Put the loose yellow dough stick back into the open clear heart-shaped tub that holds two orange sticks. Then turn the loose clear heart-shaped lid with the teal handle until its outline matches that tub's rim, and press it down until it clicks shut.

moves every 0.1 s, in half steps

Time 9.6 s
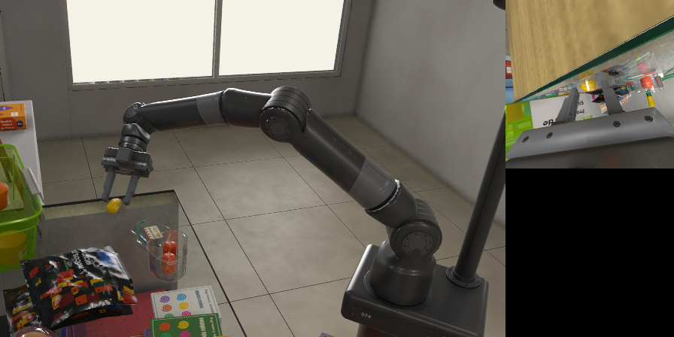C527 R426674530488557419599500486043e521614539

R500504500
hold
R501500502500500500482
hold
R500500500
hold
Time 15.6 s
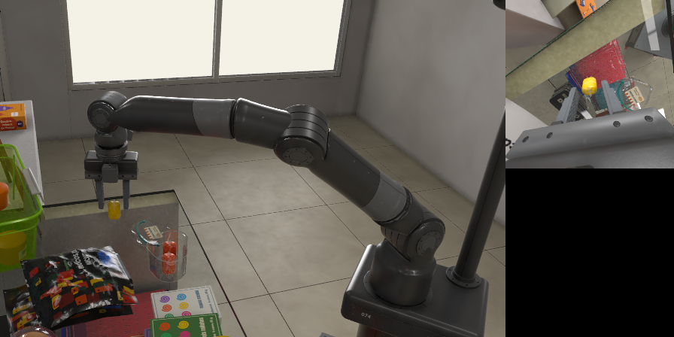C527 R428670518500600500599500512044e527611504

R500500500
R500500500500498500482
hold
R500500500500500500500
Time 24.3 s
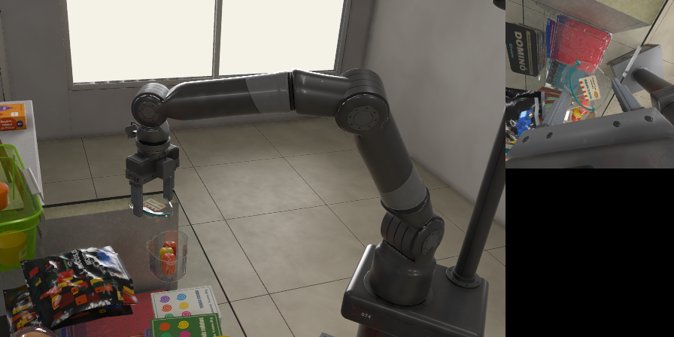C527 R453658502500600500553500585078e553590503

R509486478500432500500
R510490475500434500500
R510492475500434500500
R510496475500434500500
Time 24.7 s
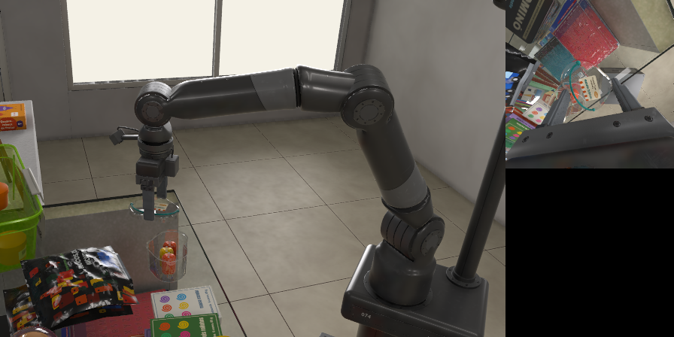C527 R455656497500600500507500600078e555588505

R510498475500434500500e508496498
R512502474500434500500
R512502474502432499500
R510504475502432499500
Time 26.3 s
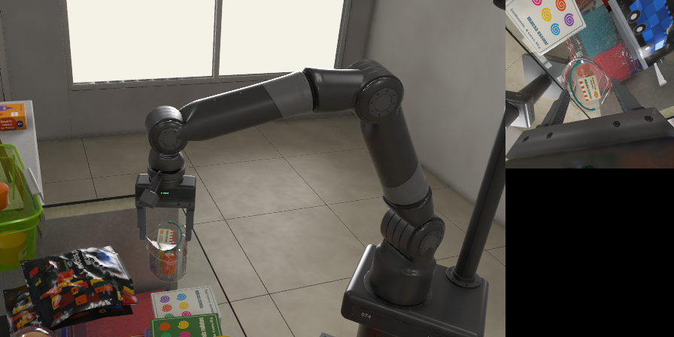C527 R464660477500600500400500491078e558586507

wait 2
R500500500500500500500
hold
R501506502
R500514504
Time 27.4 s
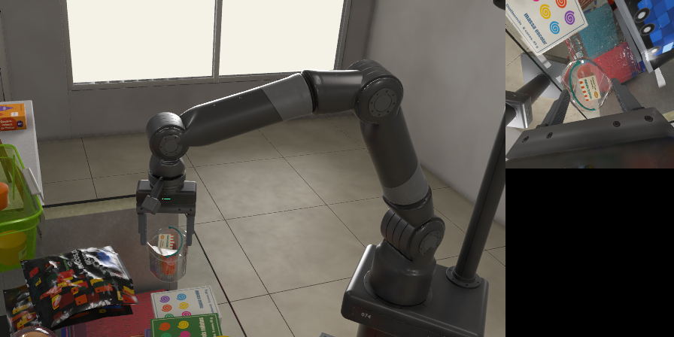C527 R464662477500600500400500491078e558586507

hold
hold
hold
hold
R500496500
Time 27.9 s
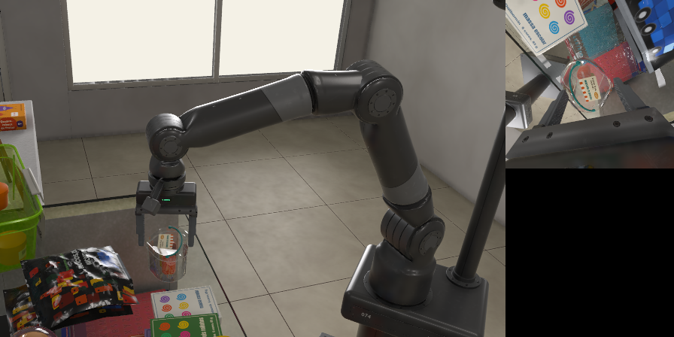C527 R464663477500600500400500491086e558586507

R500480500
R500466500
R500472500
hold
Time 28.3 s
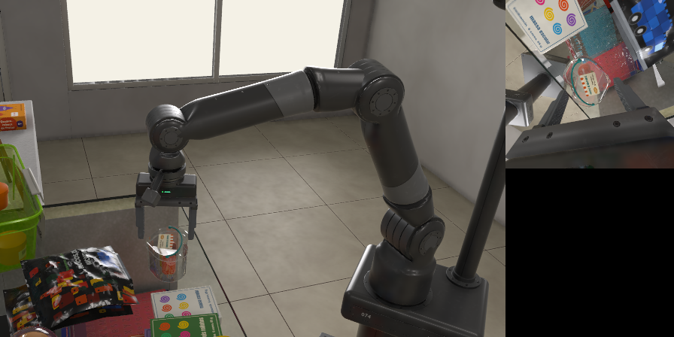C527 R464658477499600500400499491086e559585507

hold
R500500500500500500460
R500498500500500500460
R500498500500500500460
hold
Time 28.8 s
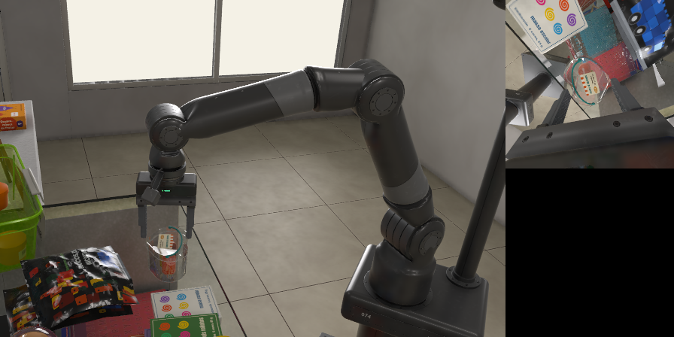C527 R464658477500600500400500491072e559585507

R500498500500500500460
R500498500500500500462
hold
hold
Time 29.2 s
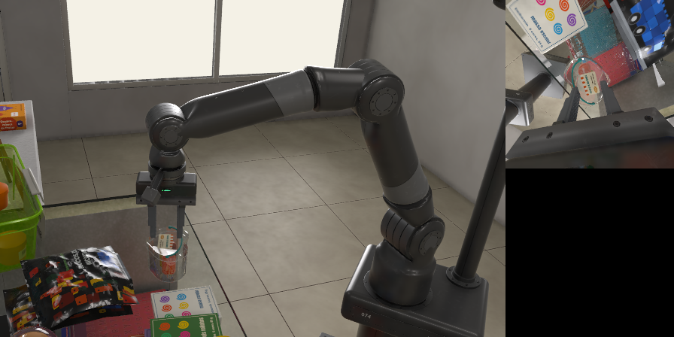C527 R464658477500600500400500491036e559585507

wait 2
R500500500
R500502500
R497506499
R497508499
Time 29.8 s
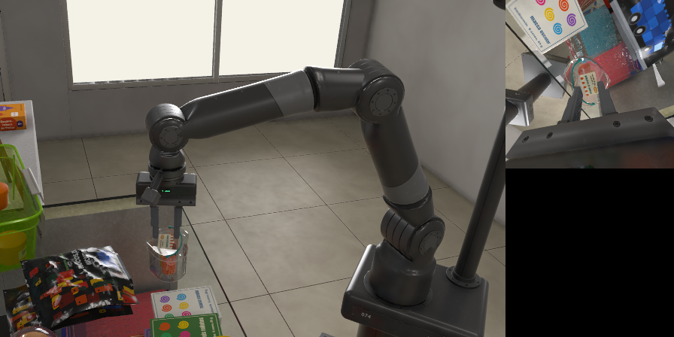C527 R464658477500600500400500491030e559585507

R500508500
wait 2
R500500500
hold
R500502500
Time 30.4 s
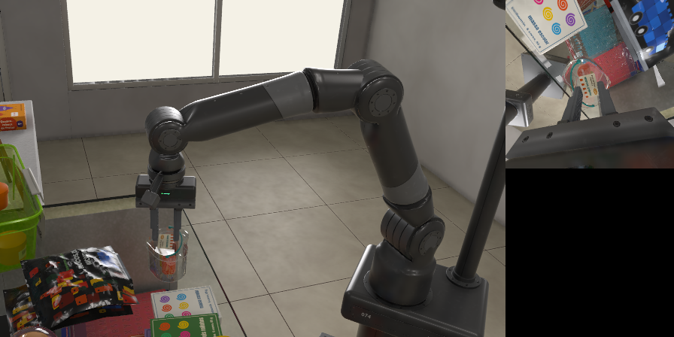C527 R464660477500600500400500491030e558586507

R500506500
R500512500
R500516500
R500516500
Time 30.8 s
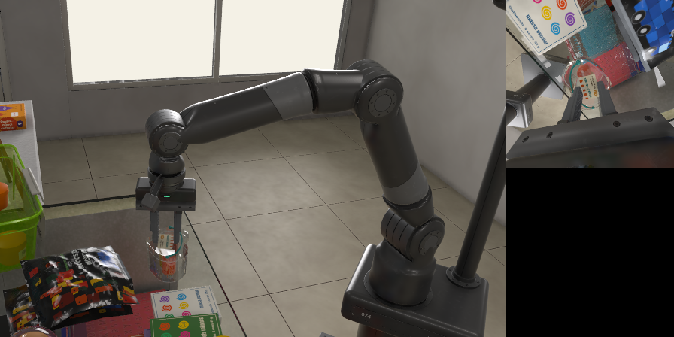C527 R464661477499600500400499491030e558586507

R500520500
R500526500
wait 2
R500510500
R500492500
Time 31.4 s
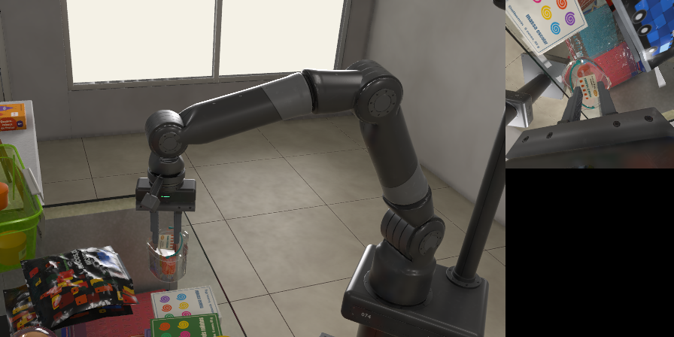C527 R464661477500600500400500491030e558586507

R500464500
R500434500498500501540
R500418500498500501540
R500418500500500500540
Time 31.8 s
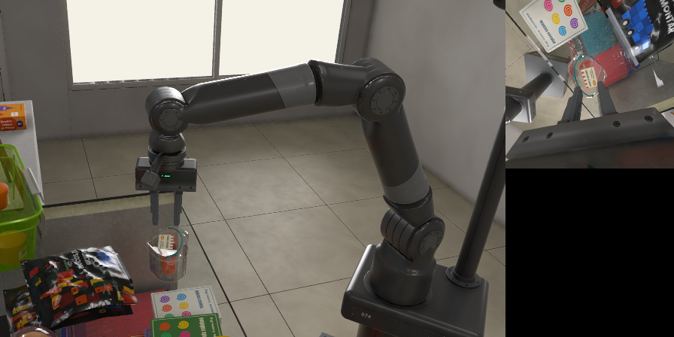C527 R464648477499600499400499491030e559585508

R500434500500500500540
R498454501500500500540
R500476500500500500540
R500492500500500500540
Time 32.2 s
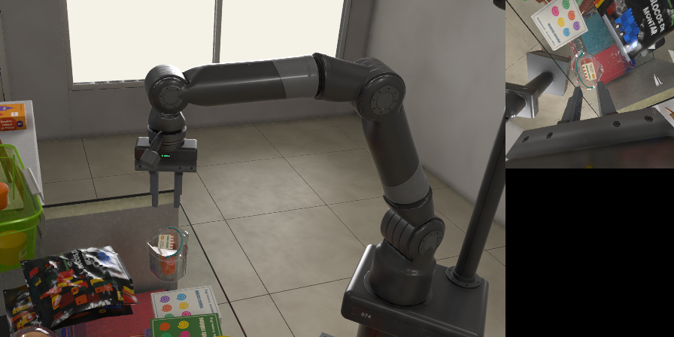C527 R464640477499600499400499491030e559585508

R500500500500500500540
R500500500500500500537
R500500500
hold
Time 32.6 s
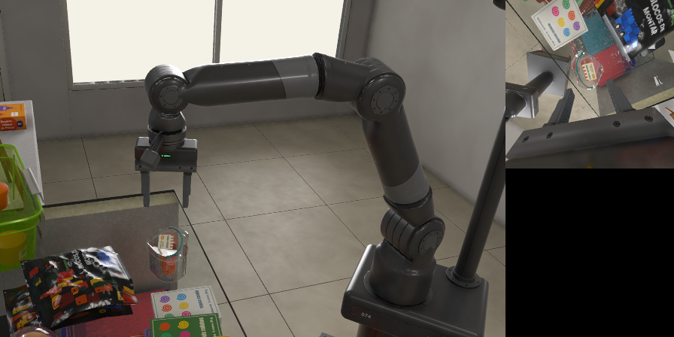C527 R464640477499600499400499491067e560585508

hold
hold
hold
hold
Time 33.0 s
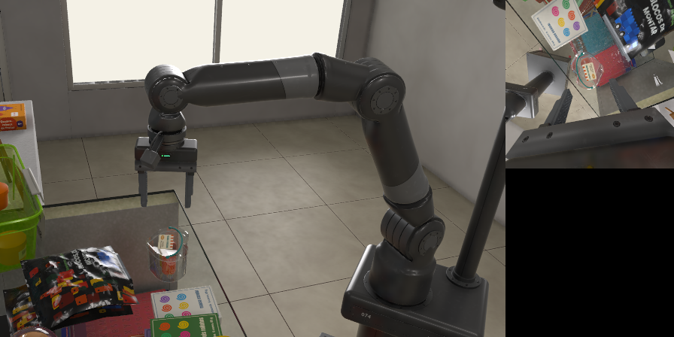C527 R464640477499600499400499491071e559585508

hold
hold
hold
hold
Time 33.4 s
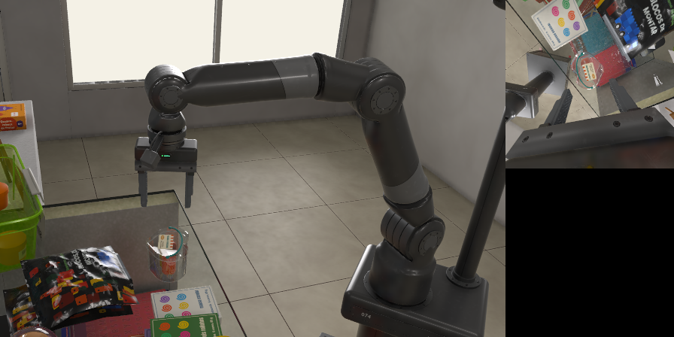C527 R464640477499600499400499491071e559585508

done
